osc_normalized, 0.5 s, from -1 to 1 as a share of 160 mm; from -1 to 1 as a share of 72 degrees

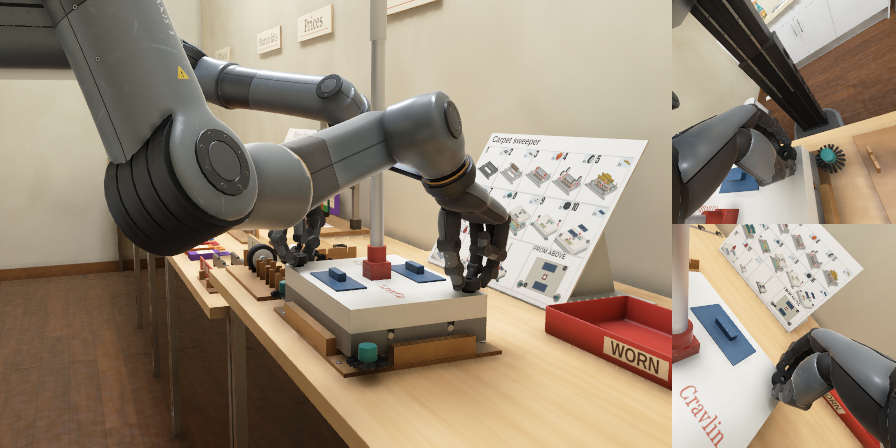R 546 -90 918, 0 0 -100, 94 34 0, 20, tips 16 29 123, 25 66 125, 6 66 124, -13 40 61. L 387 137 918, -1 0 -100, 93 37 -1, 20, tips 16 -29 123, 25 -66 125, 6 -66 124, -13 -40 63. Base. Camera 82 -846 1130, 34 92 -16, 94 -35 0

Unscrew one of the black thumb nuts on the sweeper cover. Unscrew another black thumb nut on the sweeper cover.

[0.001, -0.004, -0.006, -0.002, 0.002, 0.646, 0.90, 0.008, 0.047, -0.032, -0.003, -0.028, -0.015, 0.000, -0.027, -0.011, 0.000, 0.006, -0.014, -0.010, -0.007, 0.000, 0.002, -0.002, 0.643, 0.90, 0.007, -0.054, -0.028, 0.000, 0.022, -0.007, 0.000, 0.028, -0.010, -0.001, -0.003, -0.023, 0.000, 0.000, 0.000]
